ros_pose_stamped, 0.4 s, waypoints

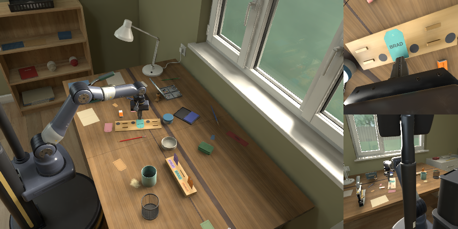R 631 -68 785, -1 -1 -100, -87 49 1, 0. Base. Camera -30 -1145 1929, 49 57 -66, 79 -62 5
pose: {position: {x: 0.6308, y: -0.0676, z: 0.7849}, orientation: {x: 0.504, y: -0.864, z: -0.001, w: 0.008}}
gripper: {position: 0.0005}
base: {forward: 0.0000, left: 0.0000, turn_left: 0.000}

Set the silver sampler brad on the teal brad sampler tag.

pose: {position: {x: 0.6297, y: -0.0675, z: 0.7783}, orientation: {x: 0.500, y: -0.866, z: 0.003, w: 0.007}}
gripper: {position: 0.0171}
base: {forward: 0.0000, left: 0.0001, turn_left: 0.000}
